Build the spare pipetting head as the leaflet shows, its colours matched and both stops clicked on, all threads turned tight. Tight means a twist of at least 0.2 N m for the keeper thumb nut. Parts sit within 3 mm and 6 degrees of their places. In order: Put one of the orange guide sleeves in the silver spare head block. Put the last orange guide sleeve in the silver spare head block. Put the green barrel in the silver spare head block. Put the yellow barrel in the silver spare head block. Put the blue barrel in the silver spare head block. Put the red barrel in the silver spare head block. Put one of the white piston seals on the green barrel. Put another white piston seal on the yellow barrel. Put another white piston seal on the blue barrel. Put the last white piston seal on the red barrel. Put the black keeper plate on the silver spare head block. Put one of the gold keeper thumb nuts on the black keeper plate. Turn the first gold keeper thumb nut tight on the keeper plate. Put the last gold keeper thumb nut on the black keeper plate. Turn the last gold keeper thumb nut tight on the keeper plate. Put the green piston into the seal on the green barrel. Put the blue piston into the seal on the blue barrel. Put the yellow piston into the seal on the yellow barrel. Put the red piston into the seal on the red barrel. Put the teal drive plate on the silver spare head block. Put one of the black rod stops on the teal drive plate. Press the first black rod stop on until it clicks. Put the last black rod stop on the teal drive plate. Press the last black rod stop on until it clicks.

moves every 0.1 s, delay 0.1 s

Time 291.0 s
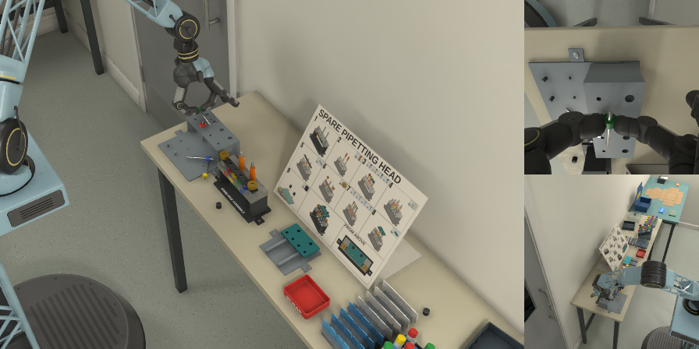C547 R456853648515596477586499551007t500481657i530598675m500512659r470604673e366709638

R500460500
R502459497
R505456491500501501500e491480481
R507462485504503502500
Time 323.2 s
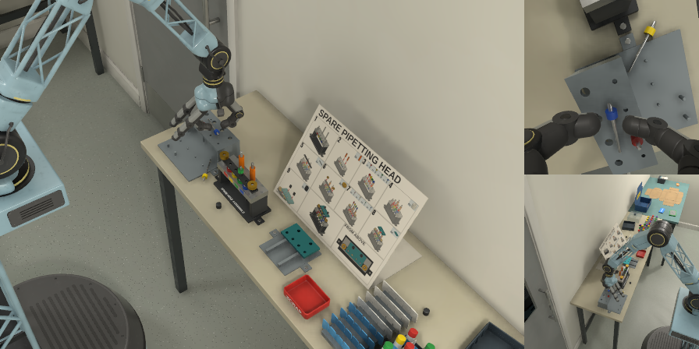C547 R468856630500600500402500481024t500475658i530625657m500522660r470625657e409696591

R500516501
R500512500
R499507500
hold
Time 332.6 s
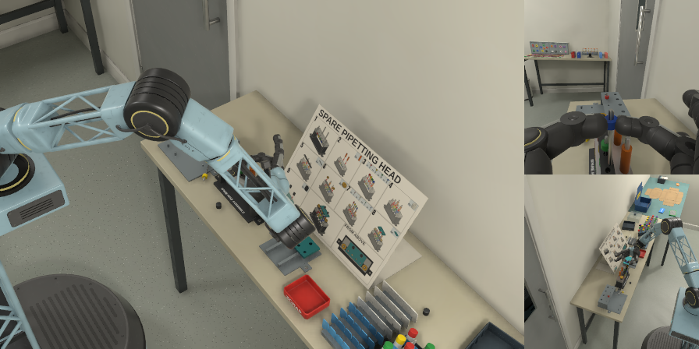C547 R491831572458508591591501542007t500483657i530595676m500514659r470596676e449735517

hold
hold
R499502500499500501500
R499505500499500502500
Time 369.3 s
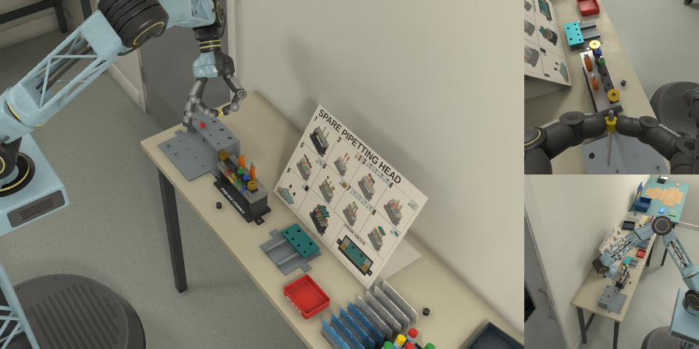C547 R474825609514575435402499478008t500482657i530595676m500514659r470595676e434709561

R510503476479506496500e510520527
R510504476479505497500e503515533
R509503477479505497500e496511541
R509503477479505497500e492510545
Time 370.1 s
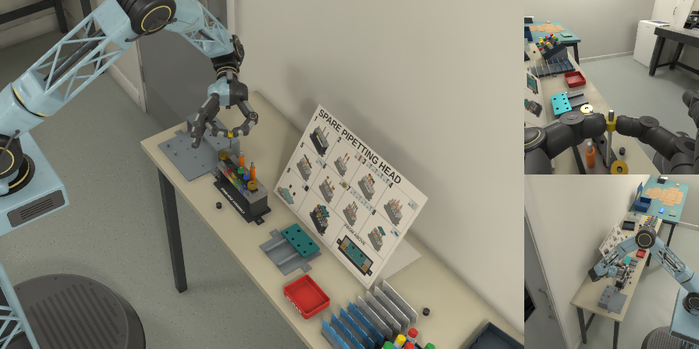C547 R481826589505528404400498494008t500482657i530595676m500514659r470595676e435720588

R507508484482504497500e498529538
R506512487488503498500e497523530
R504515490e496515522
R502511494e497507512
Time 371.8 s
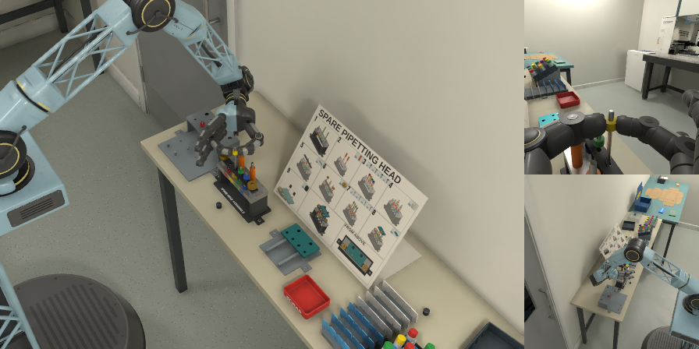C547 R483834581500508400400499500008t500482657i530595676m500514659r470595676e431733610

R499508499498500500500e497510512
R499513500498500500500e495513517
R499515501e497513514
R500516500
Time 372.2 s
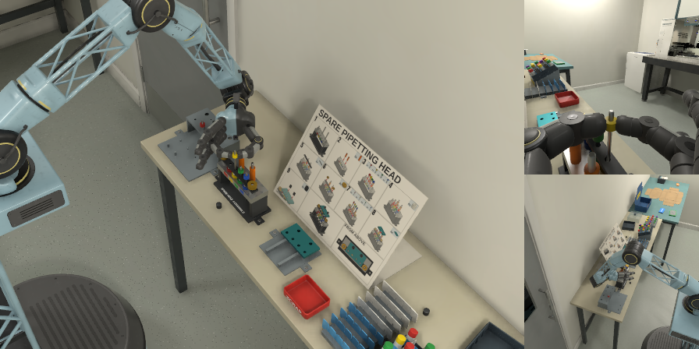C547 R483838581500506400400499500008t500482657i530595676m500514659r470595676e431737614

R500518500
R501515500
R500511500
R500506499
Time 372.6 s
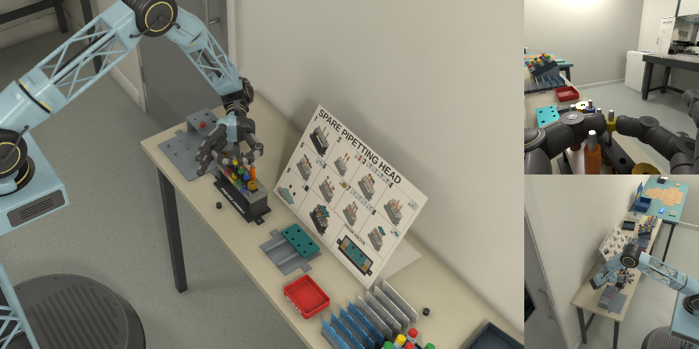C547 R483844581500506400400500500008t500482657i530595676m500514659r470595676e432742617

hold
R500500500
hold
hold
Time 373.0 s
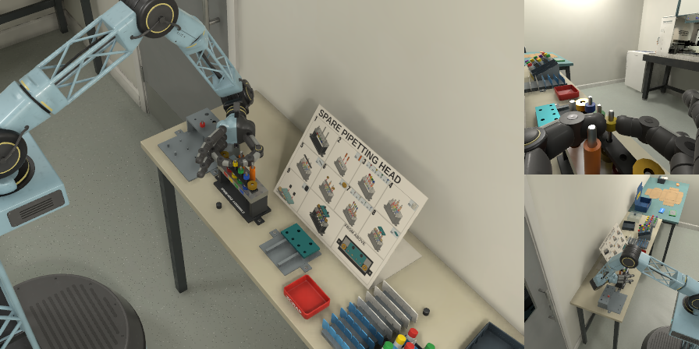C547 R483845581500506400400500500008t500482657i530595676m500514659r470595676e432743617

Rt500508496m500486493
Rt500501500m500499500
Rt500499500m500499500
Rm500500499
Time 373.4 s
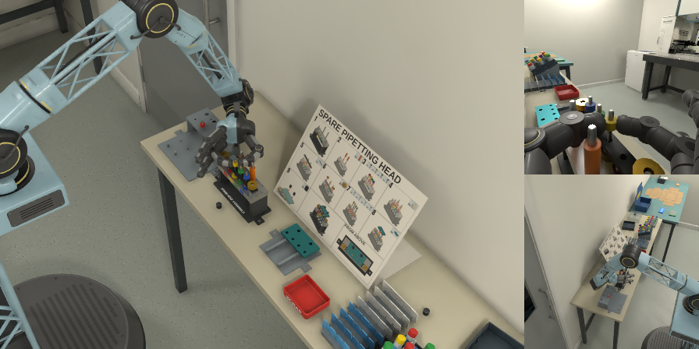C547 R483845581500506400400499500010t500481658i530595676m500515660r470595676e432743617

Rt500499499m500500499
Rt500499499
Rt500495499i500502499m500504499r500502499
Rt500494500i500515492m500506499r500515492
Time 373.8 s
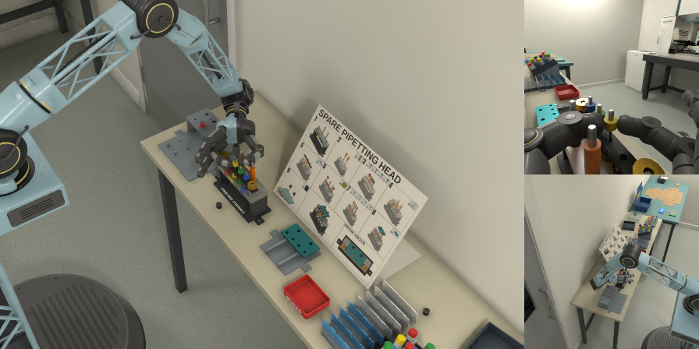C547 R483845581500506400400499500013t500480657i530595676m500516660r470595676e432743617

Ri500520489m500507500r500517491
Rt500499501i500520488m500503501r500516490
R499495500i500516489r500514490
R499486501i500511491r500511492
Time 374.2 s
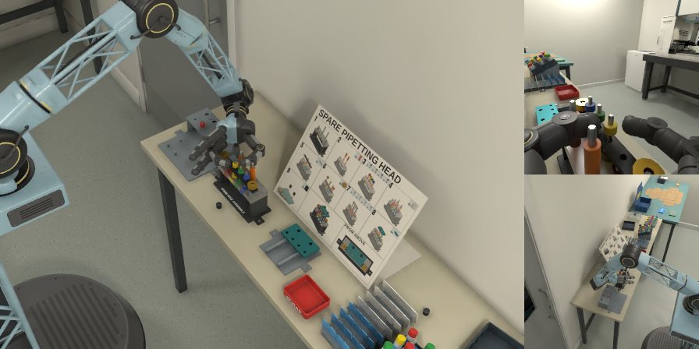C547 R483845581500506400400499500024t500475658i530615665m500522660r470612667e432743617

R497479505502501499500t500501500r500511491
R495477511506503499500
R493481516510506498500i500502498
R493486517514508497500r500504496
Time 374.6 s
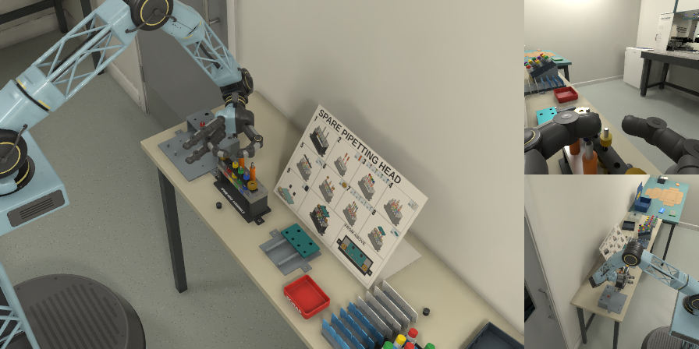C547 R482837584497511401400500503022t500476658i530624658m500522660r470621660e429737616

R493492518516510497500
R492494519517510497500
R491497520518510497500r500505496
R490497521518510496500
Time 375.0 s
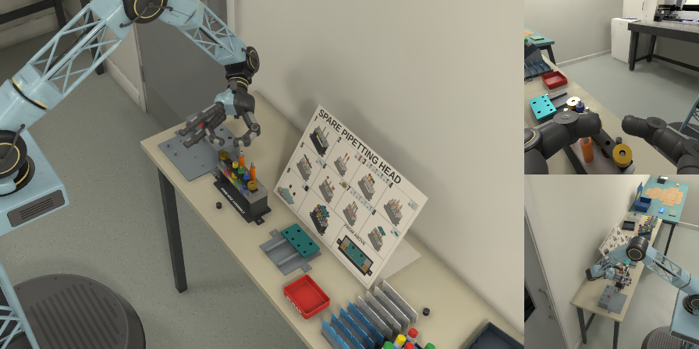C547 R479835592486533407401503516022t500476658i530624657m500522660r470622660e428727610

R490498521518510496500r500503497
R490498521517510497500
R490498522517510497500
R490498521518510497500
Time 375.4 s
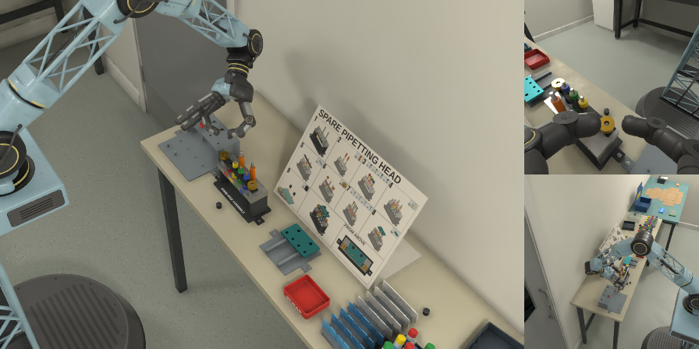C547 R474835601477554419404503529022t500476658i530624657m500522660r470625657e426719604

R490498521518510496500
R489498520517510496500
R489498521516510494500
R489498521516510492500
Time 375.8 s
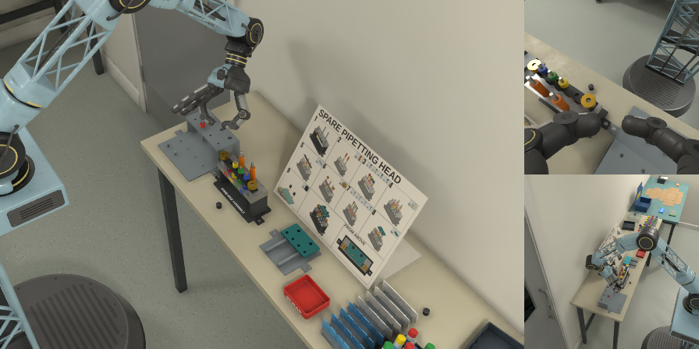C547 R470834610471573437410501543022t500476658i530624657m500522660r470625657e423711596

R488498521515510490500
R488498521515510490500
R489498521515510490500
R489498520515510490500
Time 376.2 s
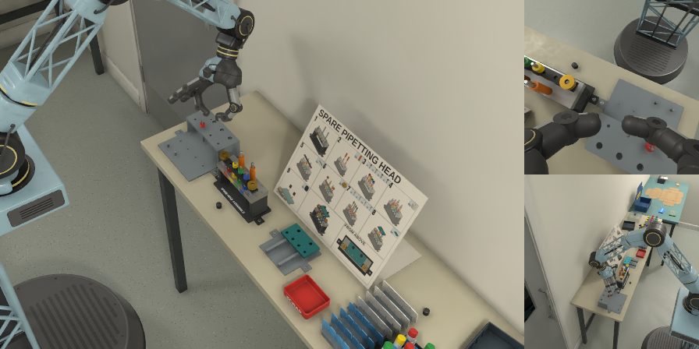C547 R466834619475587457417504555022t500476658i530624657m500522660r470625656e417702591

R489499520515510489500
R489501519515510489500
R489503517515509490500
R490505515515509490500
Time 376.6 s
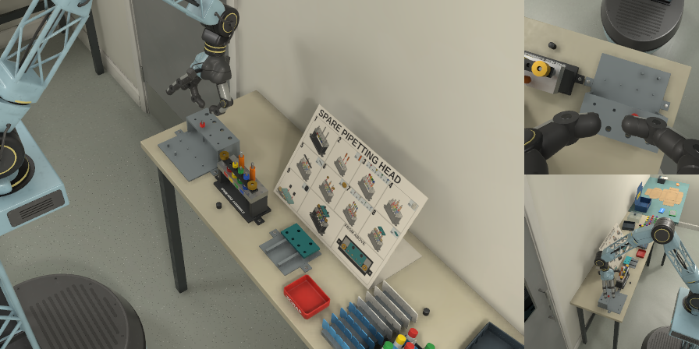C547 R462835628485596478426504567022t500476658i530624657m500522660r470625656e409693585

R491507515514509490500
R491510514514509490500
R491520514511507493500
R493534513506503496500
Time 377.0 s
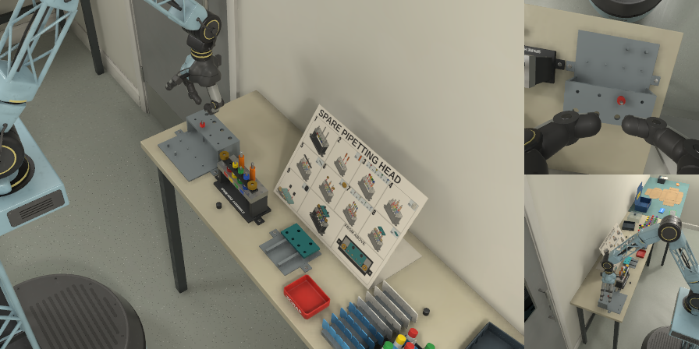C547 R458838634497600497435501576022t500476658i530624657m500522660r470625656e402687581

R495540511
R497534506
R498519501
hold
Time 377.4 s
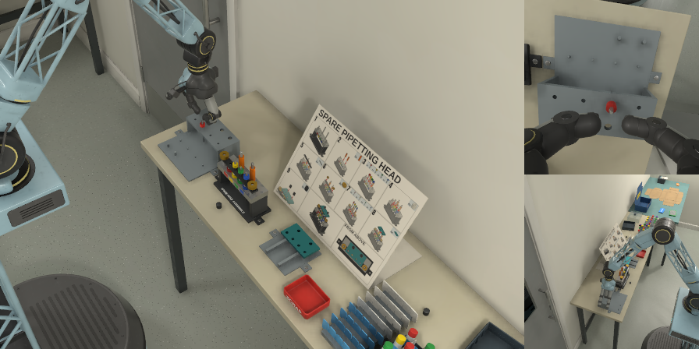C547 R457852638499600500436500577022t500476658i530624657m500522660r470625656e407692586

hold
R500500500
hold
R500501500t500502500m500498500
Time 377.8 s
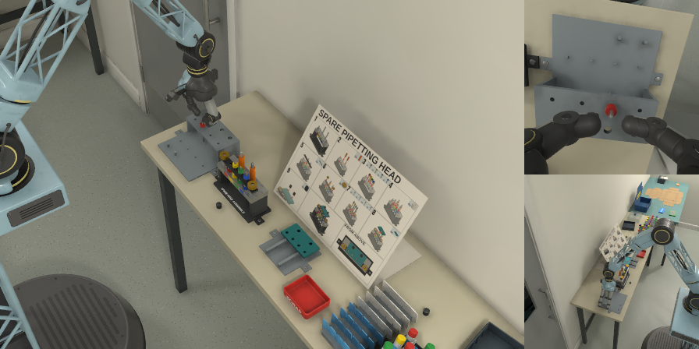C547 R457853638499600500436500577022t500476658i530624657m500522660r470625656e408693587

R500506500t500502499i500499501m500497499r500499501
R501513500t500501500i500501500m500499500
R501517500t500501500
R501517500500500499500
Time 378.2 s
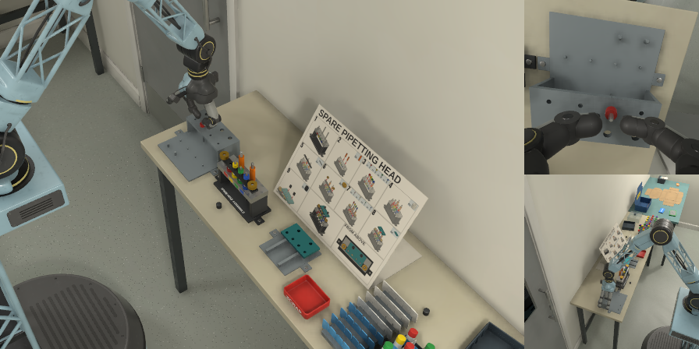C547 R457856638499600500436500577019t500477658i530625657m500520660r470624657e409694588

R500513500
R500511500r500501499
hold
R500502500
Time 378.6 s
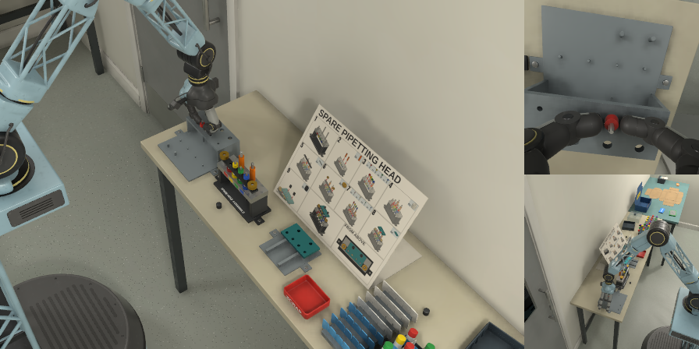C547 R457862638500600500436500577019t500478658i530624658m500520660r470624657e412697590

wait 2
R500500500
Rt500503500i500501499m500496500
Rt500505500m500495500
Rm500495500
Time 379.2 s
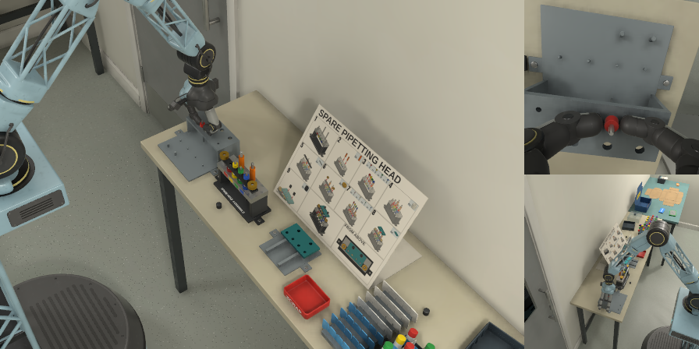C547 R457862638500600500436500577018t500478658i530624658m500520660r470625656e412697590

Rt500504500m500495500
Rt500504497i500499500m500491495r500497503
Rt500510493i500496503m500481488r500493506
Rt500515490i500493506m500474482
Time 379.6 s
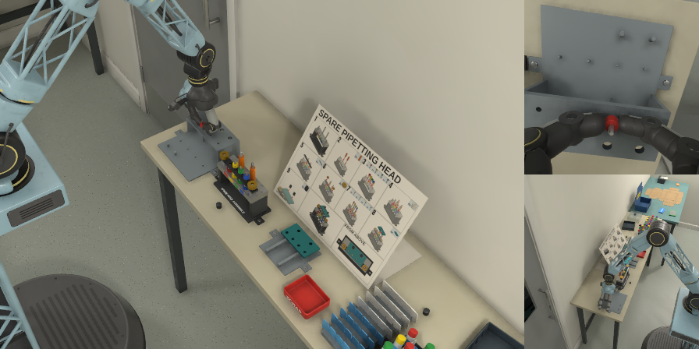C547 R457862638500600500436500577012t500481658i530622659m500516661r470625657e412697590

Rt500514491i500493505m500476484r500492506
R500498500t500515492i500495504m500475485r500492506
R500494500i500495503r500492506
R500486500i500494504r500492505
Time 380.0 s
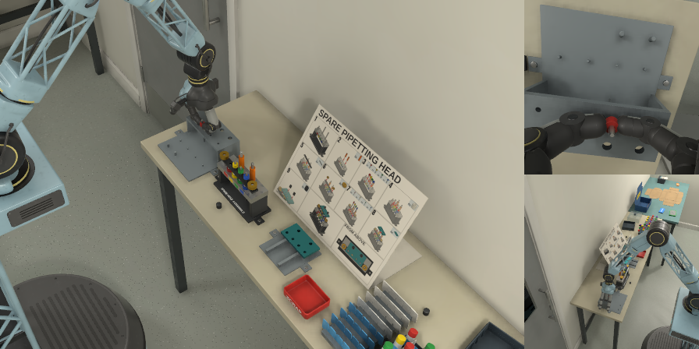C547 R457862638500600500436500577009t500483656i530612667m500515659r470616664e412697590

R500477499m500475484r500492505
R500469499i500494504r500492505
R500464499r500492505
R500461499r500492505
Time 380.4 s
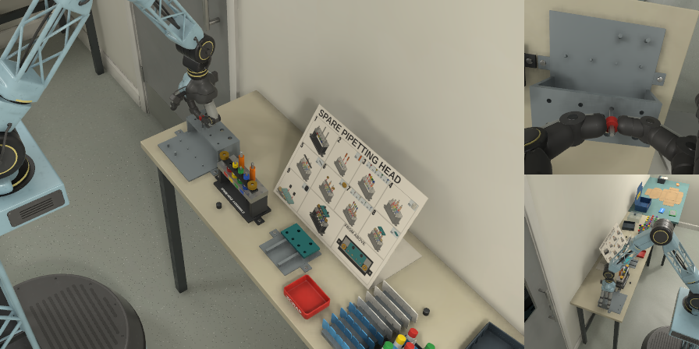C547 R457853638500600500436500577009t500483657i530607671m500515659r470606670e408693587

R500457500
R503455496
R506456488500502501500
R510466481500507501500
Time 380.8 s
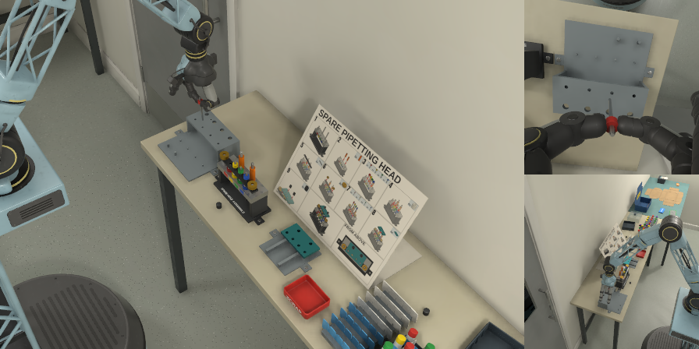C547 R457837638501600500436500577009t500483657i530603673m500515659r470599675e400685580

R511480479500514501500
R511492478500518500500
R512496476501520500500
R513497471501520500500
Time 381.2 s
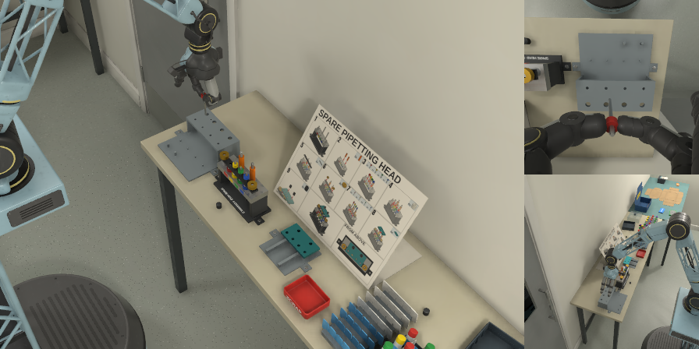C547 R461827630500600500449500586009t500483657i530603673m500515659r470598675e395681574

R515499469500520501500
R516501469500519501500
R516501470500519500500
R515500468501520500500
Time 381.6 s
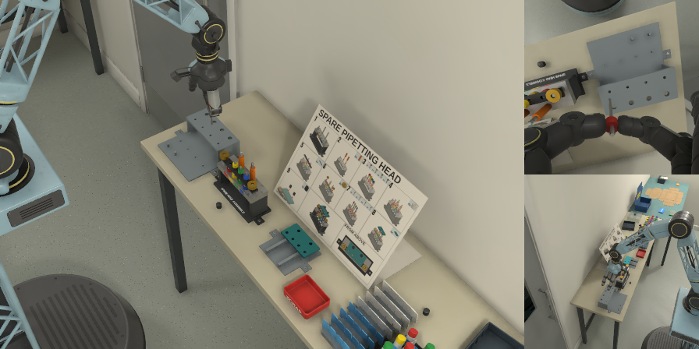C547 R466827618500600502474498597009t500483657i530603673m500515659r470598675e395680570

R515499468501520500500
R515500468501520500500
R515500469500519500500
R515500470500519500500
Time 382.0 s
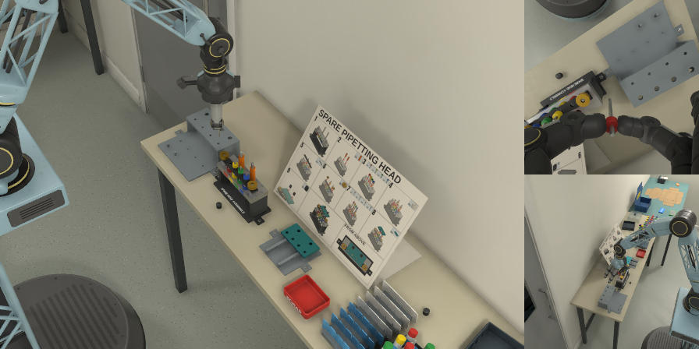C547 R472827605500600503502497600009t500483657i530603673m500515659r470598675e395679567

R515501471500519500500
R513505472500518500500
R511510476500516500500
R508514483500512500500e509506502
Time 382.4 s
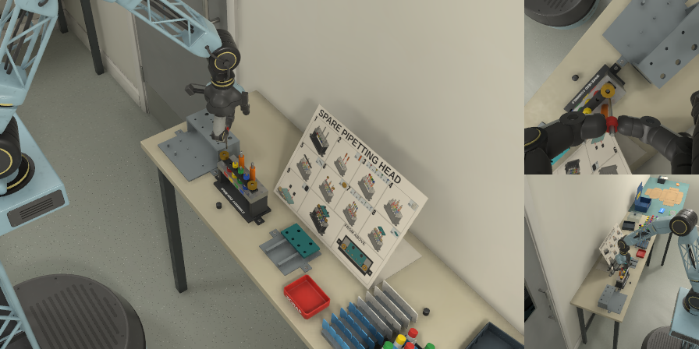C547 R478827593501600503528497596009t500483657i530603673m500515659r470598675e397680565

R506518490e510507504
R502516495e509506504
hold
hold
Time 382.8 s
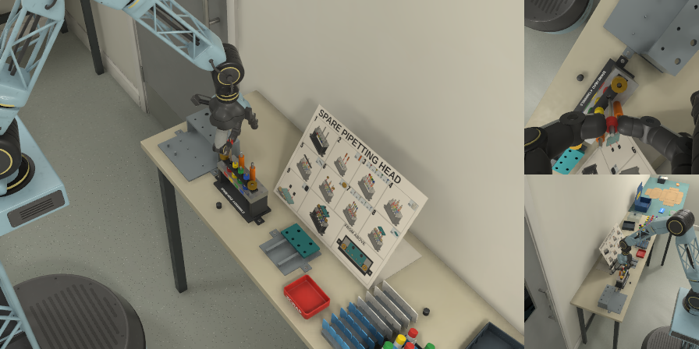C547 R480834588501600503538497592009t500483657i530603673m500515659r470598675e401682565

hold
hold
R499502500501500500500
R498504500
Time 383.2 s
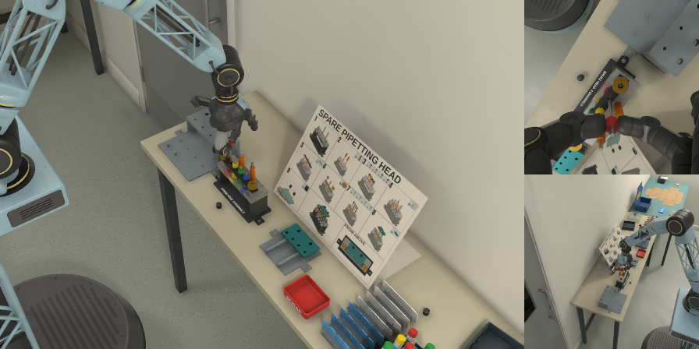C547 R480834588501600503538497592009t500483657i530603673m500515659r470598675e401682565

R498506500
R499507501
R499507500
R500506500
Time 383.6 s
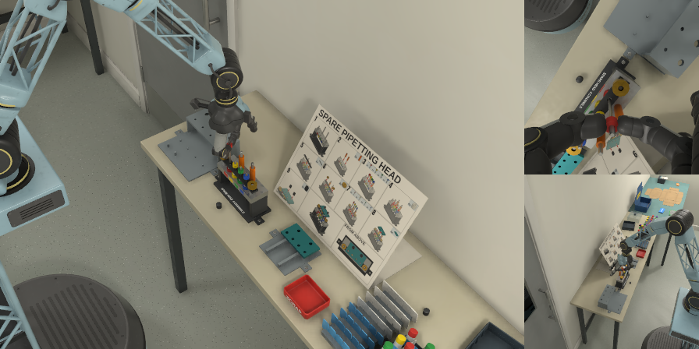C547 R480836588501600504538496592009t500483657i530603673m500515659r470598675e402683565

R500504500
hold
hold
hold
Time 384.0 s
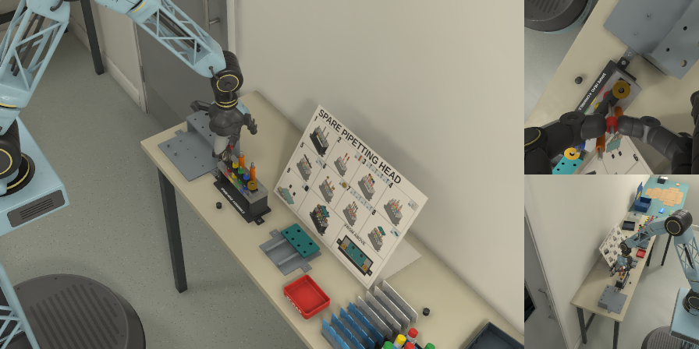C547 R480838588501600504538496592009t500483657i530603673m500515659r470598675e403684566

hold
hold
hold
hold
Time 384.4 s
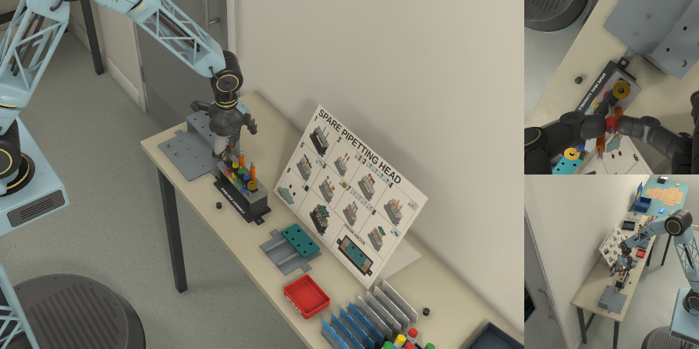C547 R480838588501600504538496592009t500483657i530603673m500515659r470598675e403684566

hold
hold
hold
hold
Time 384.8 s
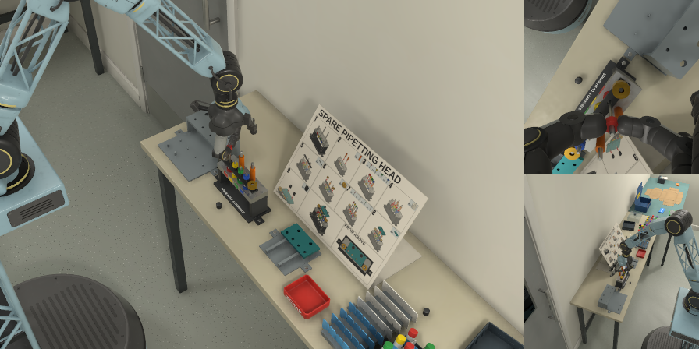C547 R480838588501600504538496592009t500483657i530603673m500515659r470598675e403684566

hold
hold
hold
hold
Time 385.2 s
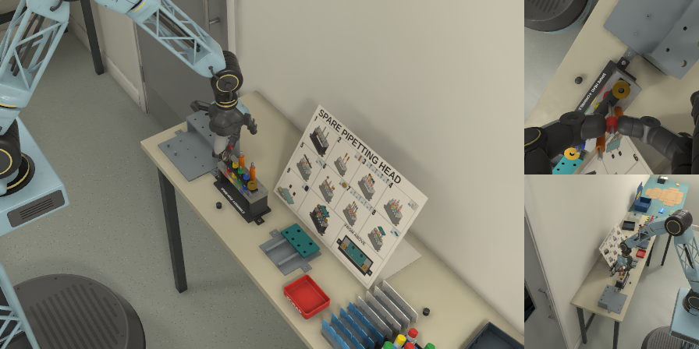C547 R480838588501600504538496592009t500483657i530603673m500515659r470598675e403684566

hold
hold
hold
hold
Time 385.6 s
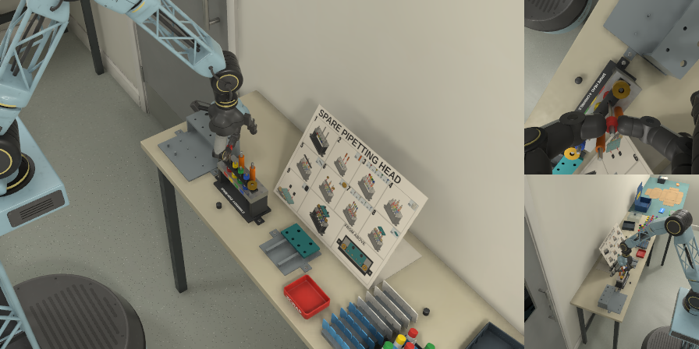C547 R480838588501600504538496592009t500483657i530603673m500515659r470598675e403684566

hold
hold
hold
hold
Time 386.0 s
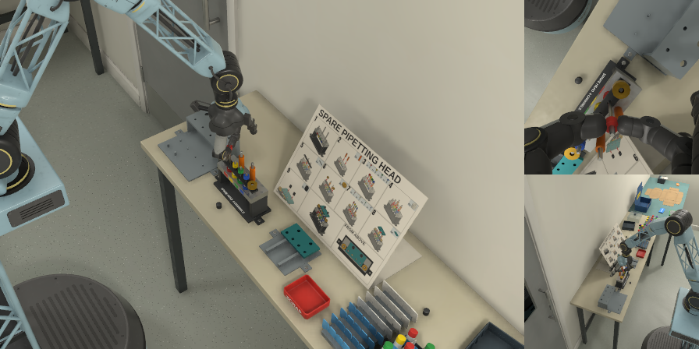C547 R480838588501600504538496592009t500483657i530603673m500515659r470598675e403684566

hold
hold
Rt500514493i500501499m500474483
hold
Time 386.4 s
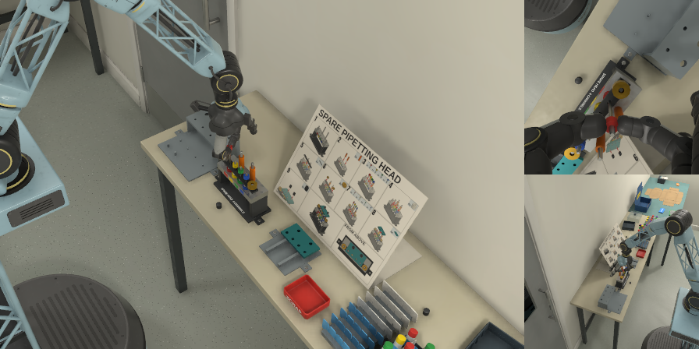C547 R480838588501600504538496592009t500483657i530603673m500515659r470598675e403684566

hold
Ri500498501
hold
Ri500496502
hold
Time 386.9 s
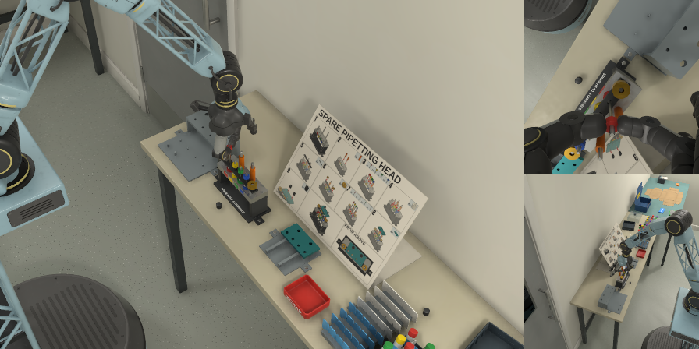C547 R480838588501600504538496592009t500483657i530603673m500515659r470598675e403684566

hold
R500507500i500497501
R500516500
R500524500
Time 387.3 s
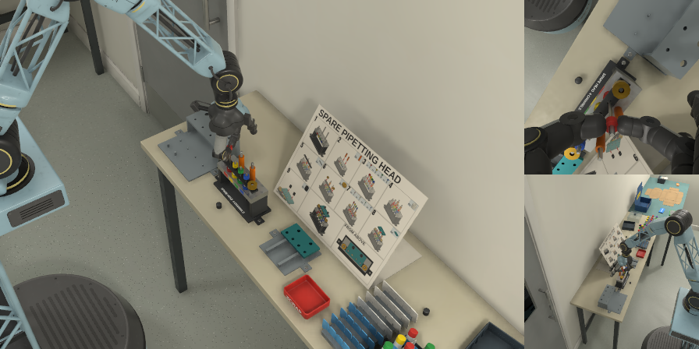C547 R480839588501600504538496592009t500483657i530599675m500515659r470598675e404684566

R500525500i500497501
R500519500501500501500
R500513500
hold
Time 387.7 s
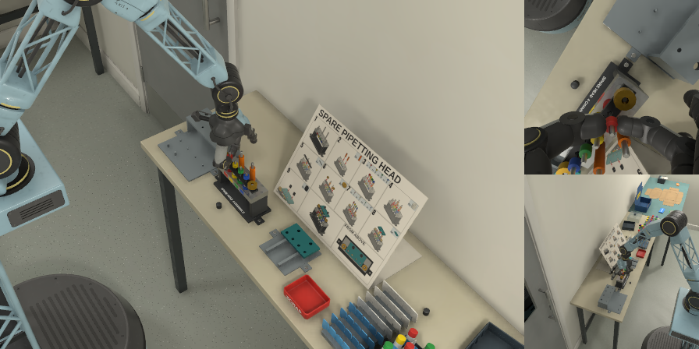C547 R479848589500600504538496592009t500483657i530596676m500515659r470598675e410688567

hold
hold
hold
Rt500511495m500480488
Rt500504498m500492496
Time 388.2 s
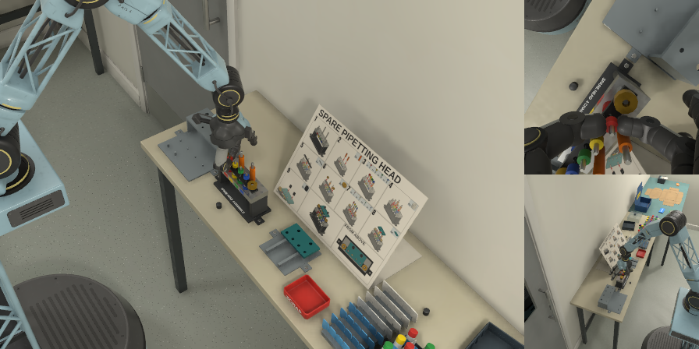C547 R480849588500600505538495592009t500483657i530595676m500515659r470598675e411689567

Rt500499500m500499500
Rm500500499
R500500500t500499500m500500499
Rt500499500
Rt500497500m500502500
R500498500t500492501i500510495m500507500r500509495
R500492500t500488500i500517491m500512500r500515491
R501484499t500487501i500517490m500513501r500519487
